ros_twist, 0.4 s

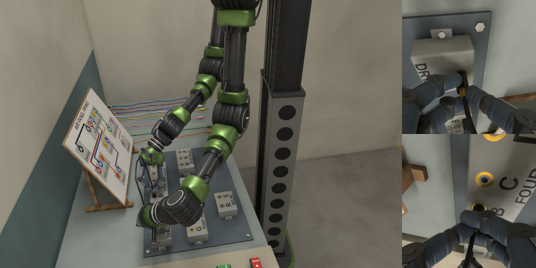R 383 285 73, 7 52 -85, -94 -27 -23, 0, tips 0 -2 141, 12 -1 142, -12 6 146. L 357 455 73, 22 -45 -87, 98 5 22, 0, tips 0 4 142, 12 -16 148, -12 -2 144. Base. Camera 168 1103 822, 3 -84 -54, -100 1 -6

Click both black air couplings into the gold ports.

right_twist: {linear: {x: -0.002, y: 0.001, z: 0.009}, angular: {x: 0.00, y: 0.00, z: 0.00}}
right_gripper: {position: 0.000}
right_thumb: {thumb_x: 0.000, thumb_y: 0.000, thumb_z: 0.000}
right_index: {index_x: 0.000, index_y: 0.000, index_z: 0.000}
right_middle: {middle_x: 0.000, middle_y: 0.000, middle_z: 0.000}
left_twist: {linear: {x: -0.001, y: -0.005, z: 0.004}, angular: {x: 0.00, y: 0.00, z: 0.00}}
left_gripper: {position: 0.000}
left_thumb: {thumb_x: 0.000, thumb_y: 0.000, thumb_z: 0.000}
left_index: {index_x: 0.000, index_y: 0.000, index_z: 0.000}
left_middle: {middle_x: 0.000, middle_y: 0.000, middle_z: 0.000}
cmd_vel: {linear: {x: 0.000, y: 0.000}, angular: {z: 0.000}}
